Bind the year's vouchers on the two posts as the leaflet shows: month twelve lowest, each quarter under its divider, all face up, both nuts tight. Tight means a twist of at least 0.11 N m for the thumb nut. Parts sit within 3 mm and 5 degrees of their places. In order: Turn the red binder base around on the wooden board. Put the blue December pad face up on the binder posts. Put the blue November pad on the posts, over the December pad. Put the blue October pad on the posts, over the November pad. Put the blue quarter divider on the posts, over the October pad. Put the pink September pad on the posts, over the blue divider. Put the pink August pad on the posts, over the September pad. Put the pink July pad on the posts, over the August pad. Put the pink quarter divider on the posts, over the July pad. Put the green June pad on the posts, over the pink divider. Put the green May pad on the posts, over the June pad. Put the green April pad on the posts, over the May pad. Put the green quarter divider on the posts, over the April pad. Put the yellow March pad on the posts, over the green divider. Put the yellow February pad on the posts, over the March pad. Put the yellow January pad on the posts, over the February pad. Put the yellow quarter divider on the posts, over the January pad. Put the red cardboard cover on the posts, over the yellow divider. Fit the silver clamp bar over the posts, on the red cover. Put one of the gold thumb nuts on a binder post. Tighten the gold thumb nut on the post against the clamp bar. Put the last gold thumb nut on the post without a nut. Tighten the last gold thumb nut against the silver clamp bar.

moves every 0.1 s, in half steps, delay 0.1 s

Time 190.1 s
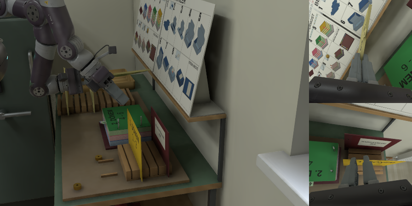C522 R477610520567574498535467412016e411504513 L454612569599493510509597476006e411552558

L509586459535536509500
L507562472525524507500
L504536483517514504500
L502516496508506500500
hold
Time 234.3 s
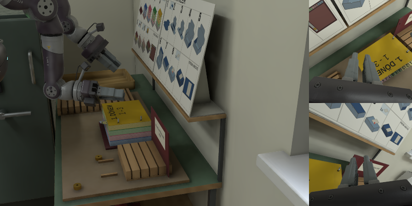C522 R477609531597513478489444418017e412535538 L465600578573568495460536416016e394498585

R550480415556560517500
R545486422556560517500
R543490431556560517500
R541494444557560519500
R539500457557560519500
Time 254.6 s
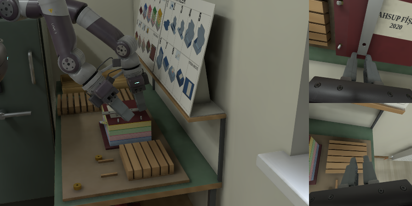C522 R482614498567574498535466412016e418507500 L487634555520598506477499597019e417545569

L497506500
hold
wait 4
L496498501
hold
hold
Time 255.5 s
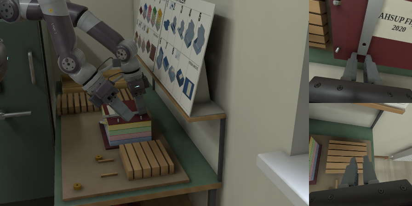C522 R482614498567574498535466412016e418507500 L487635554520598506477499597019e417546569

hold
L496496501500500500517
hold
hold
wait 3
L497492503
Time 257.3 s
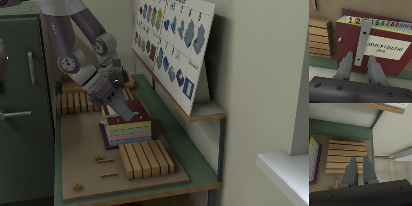C522 R482614498567574498535466412016e418507500 L470628551521598505478500598036e410524566

hold
hold
L497508500
L497520500
L497526500
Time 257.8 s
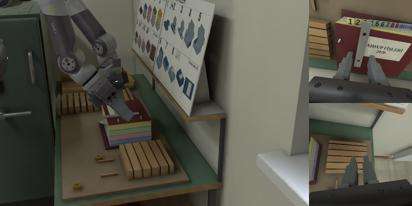C522 R482614498567574498535466412016e418507500 L470632551520598505478500598036e411526565

L496524501500502500500
L496518501
L499508501
L499502501
hold
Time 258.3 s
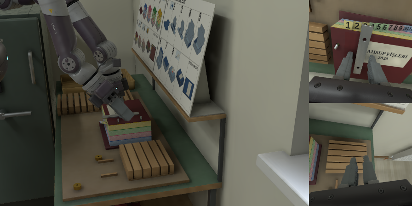C522 R482614499567574498535466412016e418507500 L470635551520598505479499598036e412530565

hold
hold
L499498501499500499464
hold
hold
hold
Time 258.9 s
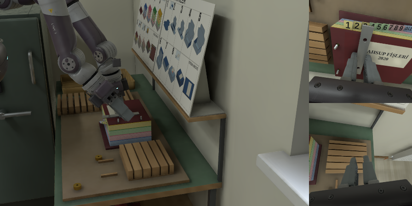C522 R482614499567574498535466412016e418507500 L470635551521598504479500598019e412530565

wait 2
L497492500
L497486500
L500476500
L503468494
L511462482500498500500
L521464470
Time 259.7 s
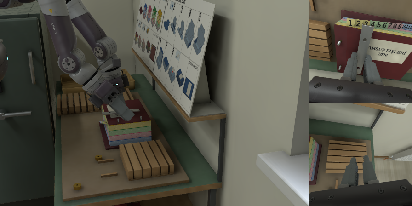C522 R482614499567574498535466412016e418507500 L471630549521598504479500598019e411526565

L527478462501498499500
L529494463501498499500
L521504473500498497500
L511510485
hold
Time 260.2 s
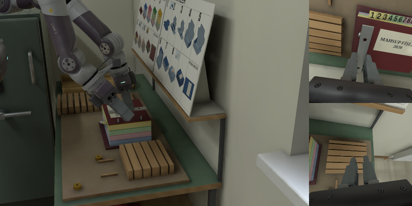C522 R482614498567574498535466412016e418507500 L478627540521598506477499597019e412534560

L497500500
hold
hold
L499502501
L499506501
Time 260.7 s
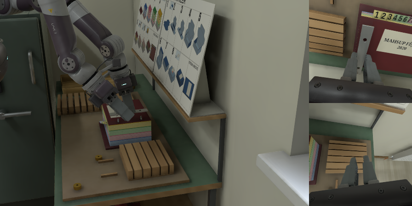C522 R482614498567574498535466412016e418507500 L478628540522597506477500597019e412535560

L500510500
L501512499500502500500
L499510499
L499506499
L499506501
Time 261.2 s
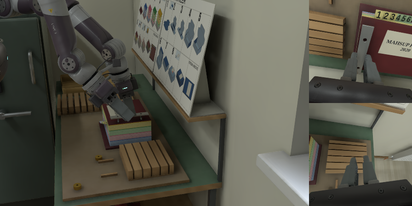C522 R482614498567574498535466412016e418507500 L479631539521598506478499597019e412538560

L497506503
L497506503
hold
L499500501
hold
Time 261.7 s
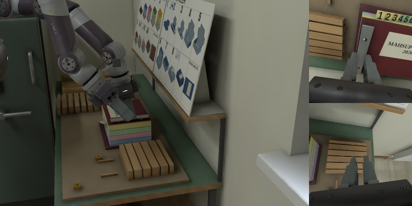C522 R482614498567574498535466412016e418507500 L479633539521598505478499597019e413540560

hold
hold
L496500501
L496502501
L496506501
L499506501
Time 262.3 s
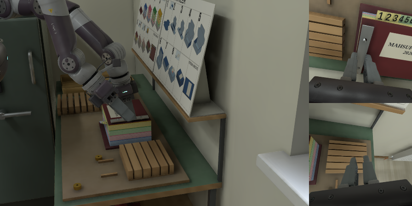C522 R482614498567574498535466412016e418507500 L479634539521598506478499597019e413540560

L499506501
L499504501
hold
hold
R499498501500502500522 L497502503500500500517
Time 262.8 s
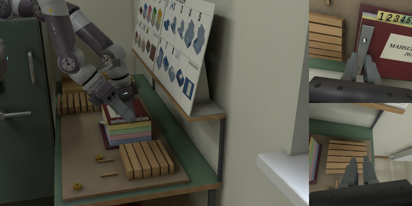C522 R481614499567574498535466412016e418507500 L479635539521598505478499597019e413542560

hold
R499498501500500500500
hold
L499496501
L499488501
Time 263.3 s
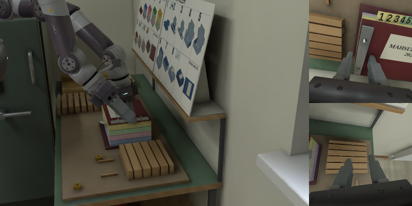C522 R482614498567574498534467412038e418507500 L479636539521598506478499597036e413542560

L494474505
L485460516500502500500
R497498500497496500500 L470448532498504504500
R496498498490490501500 L456438550498504507500
R497500494480478502500 L446432565498504510500
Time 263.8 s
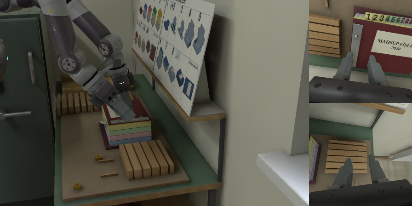C522 R482615498567575498537464415038e418507500 L473625546520598504480500598036e410526564

R499504490467464503500 L438430577498506513500
R498508486455452503500 L433430582499508514500
R497508481446444503500 L432430583499506514500
R497508479445438504500 L430430584499506514500
R497510479443436506500 L432428583499506514500
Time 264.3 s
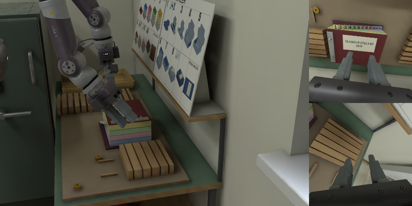C522 R482617493565576496569438462038e419509497 L456606568510600501486500599036e401501578

R497510479442436507500 L435432577499506514500
R497510479442438507500 L443442571499506511500
R497510479443436506500 L453454556498504510500
R497510479444436507500 L468468537500502508500
R496510477443436508500 L483482520
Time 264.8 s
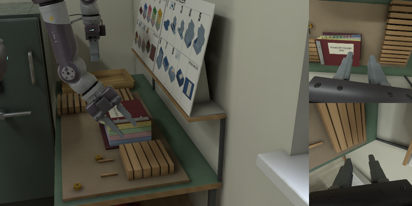C522 R481621487564577493569447549038e421511493 L443591584501600499490501600036e390489588

R494510478443436508500
R495510480444436510500
R495510480444436510500
R494510478444434510500
R493510480444434510500 L496498501500502500500
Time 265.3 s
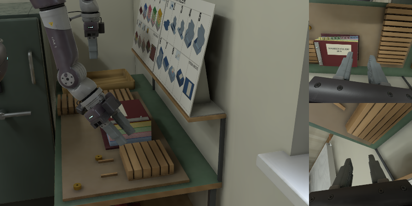C522 R481624481562578490530488595038e422514490 L443591585500600500490500600036e390489588

R493510480446434511500
R493510480446434511500
R494510478446434511500
R493512480447434513500
R493512480447434513500
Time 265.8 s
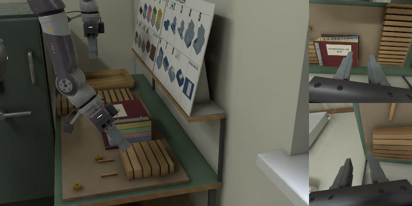C522 R479628475560579488467537587038e423516486 L443591585500600500491500600036e389489588

R491510478447434513500
R490510480448434514500
R488512481450434516500
R475520485456436520500
R454532491467440529500
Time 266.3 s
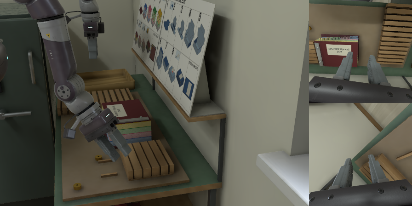C522 R475633469553584487419555520038e423519483 L443591585500600500491500600036e389489588

R428542498479448543500
R401548506492456553500
R399542513500466554500
R419528511503478543500
R436518509505484533500
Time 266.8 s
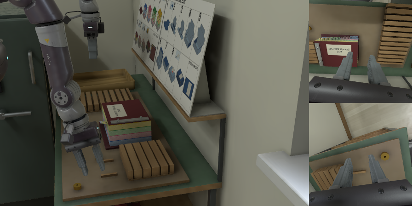C522 R454644471520598496403519488038e425520479 L442591585500600500491500600036e389489588

R443512508504488529500
R459508508503492521500e536500489 Le501504501
R470504506502494514500
R474504504501494510500
R481500503501496507500
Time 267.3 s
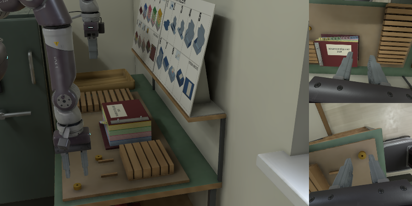C522 R443647472502600499402502480038e432520476 L443591585500600500491500600036e389489588

R490498504
R497498503501500501500
hold
hold
hold
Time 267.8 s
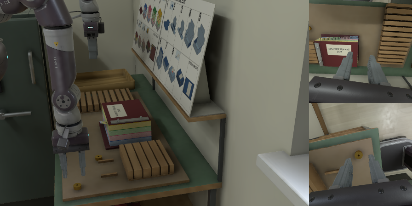C522 R442647472500600499402500479038e432520476 L443591585500600500491500600036e389489588

R500506503500500500500
R503514503497500500500
R504524502
R504530502499500499500
R503530503
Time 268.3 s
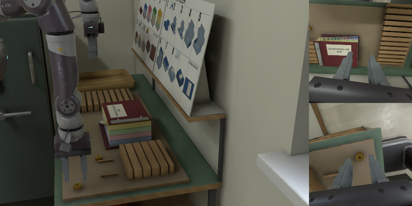C522 R444652473500600499402499479038e433526477 L443591585500600500491500600036e389489588

R500528503
R499522501
R497514500
hold
hold
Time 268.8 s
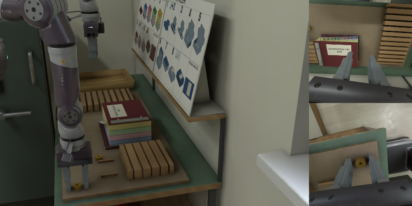C522 R444658473500600499402500479038e433532477 L443591585500600500491500600036e389489588

R500498500
hold
R499498501500500500462
hold
hold
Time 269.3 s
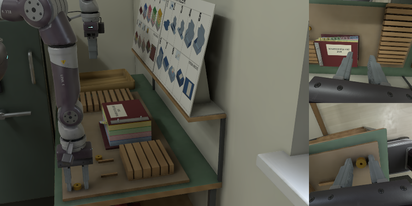C522 R444658473500600499402500479020e433532477 L443591585500600500491500600036e389489588

hold
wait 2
R497492503
R498484504
R504472510500498500500
R512464522500496500500
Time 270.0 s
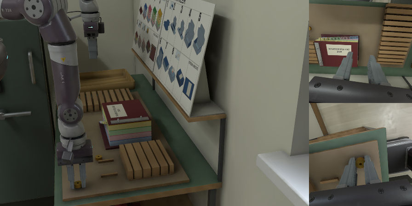C522 R445655473500600499402500479021e434529478 L443591585500600500491500600036e389489588

R523460544500492500500
R535460563500488500500
R544460579500486500500
R549462588501484501500
R555462591501482501500
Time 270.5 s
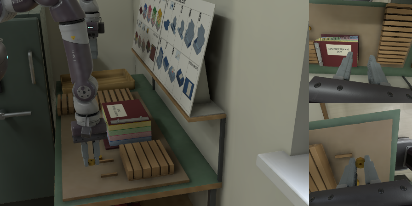C522 R456644491500600498405499468021e435520494 L443591585500600500491500600036e389489588

R555462591501482499500
R556460589501484499500
R558460591501484501500
R556462592501484501500
R558462591501484499500
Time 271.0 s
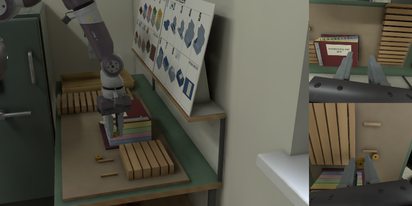C522 R471633516499600498412498453021e434518511 L443591585500600500491500600036e389489588

R556462589501482499500
R556462589501482499500
R551466581501486499500
R543472569501488499500
R530480548501490499500
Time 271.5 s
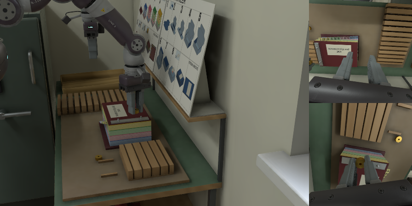C522 R486624539500600498420499441021e434524523 L443591585500600500491500600036e389489588

R517488528
R508492512500498500500
hold
hold
R496500498
hold
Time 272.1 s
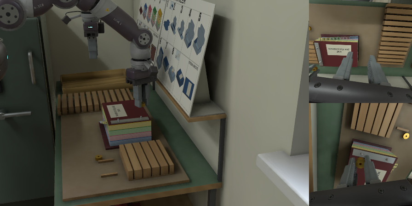C522 R488622543500600498421499438021e434527524 L442591585500600500491500600036e389489588

R497500500
R497510500
R496522498
R496530498
R496530498
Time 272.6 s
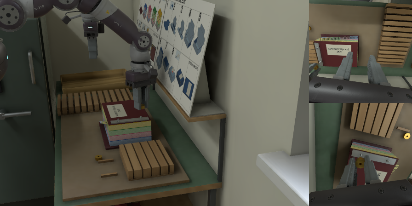C522 R488626542499600498421498438021e435530525 L443591585500600500491500600036e389489588

R496522498
R497510500
R497502500
hold
hold
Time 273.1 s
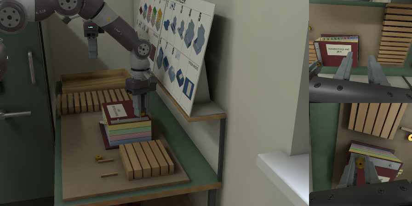C522 R488631542500600498421499439021e435532525 L443591585500600500491500600036e389489588

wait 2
R499498501
R499500501
R499504501
R497506500
R497506500
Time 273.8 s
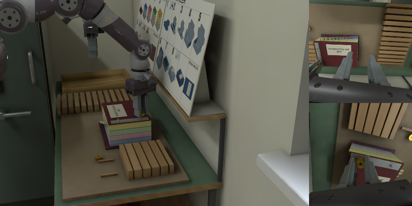C522 R488631543500600498421499439021e435533525 L442591585500600500491500600036e389489588

hold
hold
R497504500
R497502500
R497500500
R494498500
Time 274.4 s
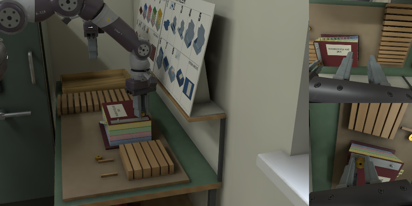C522 R488631543500600498421499439021e435533525 L443591585500600500491500600036e389489588

R494500500
R494502500
R497504500
R497506500
hold
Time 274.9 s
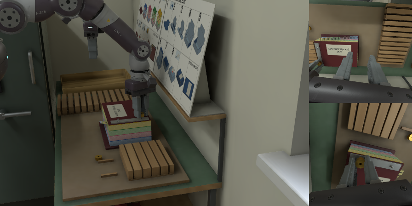C522 R488632542500600498421499439021e435533525 L443591585500600500491500600036e389489588

hold
hold
R496498501501500499505
R496500501501506499500
R496502501500544500500
R496502501500586500500
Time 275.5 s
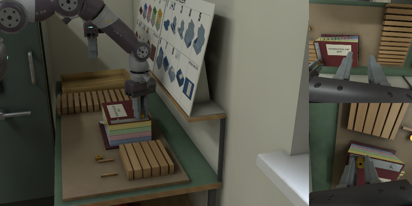C522 R488633542500600499413499450021e435533525 L442591585500600500491500600036e389489588

R496502501500604497500
R496500501499606499500
R496500501500606500500
R496500501500608500500
R496500501500608500500
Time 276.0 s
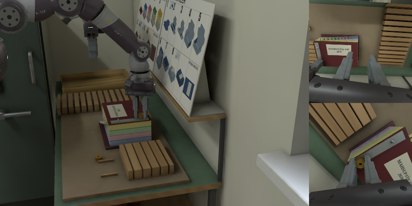C522 R488633542500600499411501545021e435533525 L443591585500600500491500600036e389489588

R496500501500608497500
R496500501500608497500
R496500501499608499500
R496500501500606500500
R496500501501606499500
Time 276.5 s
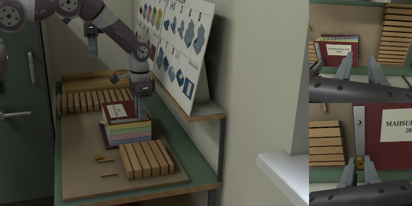C522 R488633542500600499491501600021e435533525 L443591585500600500491500600036e389489588

R494500503500608497500
R494500503499608499500
R494500503500608500500
R494500503501608499500
R494500503500606497500
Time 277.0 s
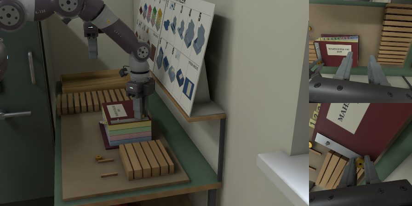C522 R488633542500600499580500560021e435533525 L443591585500600500491500600036e389489588

R494500503499606499500
R494500503500608500500
R496500504501600499500
R497500503501562499500
R497500503500522500500
